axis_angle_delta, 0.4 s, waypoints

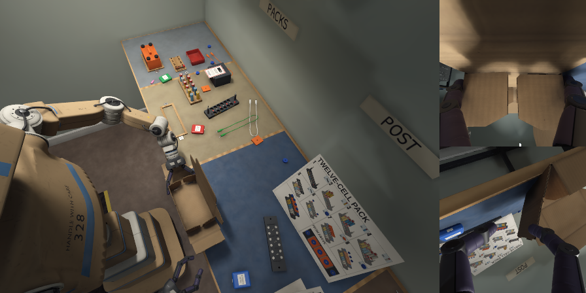R 336 -269 926, 83 42 -38, -18 84 52, 46, tips 0 -32 146, 0 31 146. L 410 69 867, -2 -79 -61, 100 1 -5, 126, tips 0 78 144, 0 -78 145. Base. Camera 382 -319 1869, 24 44 -86, 90 -43 3

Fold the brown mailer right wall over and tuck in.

right position: 2.1 0.8 -2.3; rotation: 0.61 -0.08 -0.79 20.3; gripper: 4.6; index: 0.0 0.1 0.0
left position: 0.0 0.0 0.0; gripper: 12.4; thumb: 0.0 -0.4 0.2; index: 0.0 0.5 0.2
base: 0.0 0.0 0.0
